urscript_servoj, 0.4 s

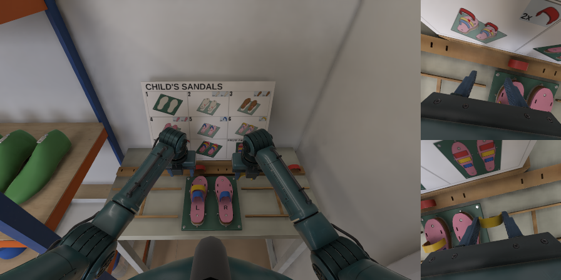R joints 29 4 -25 81 11 -95 24, 529 -123 65, 21 0 -98, 0 -100 0, 49. L joints 34 2 -29 72 12 -90 27, 550 103 54, 21 0 -98, 1 -100 0, 62. Torso joints 492. Base. Head 0 43. Camera 112 0 625, 73 0 -68, 0 -100 0
servoj([0.5093, 0.0733, -0.4418, 1.4137, 0.1908, -1.6546, 0.4191]) # right
rq_move(142) # right
servoj([0.5899, 0.0429, -0.5058, 1.2553, 0.2098, -1.5705, 0.4720]) # left
rq_move(112) # left
set_torso([0.492])
set_base([0.000, 0.000, 0.0000])
set_head([0.0010, 0.7509])

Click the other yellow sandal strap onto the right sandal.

servoj([0.4535, -0.0164, -0.5534, 1.4841, 0.1165, -1.7005, 0.5527]) # right
rq_move(153) # right
servoj([0.5899, 0.0424, -0.5061, 1.2539, 0.2094, -1.5690, 0.4720]) # left
set_head([-0.0004, 0.7509])
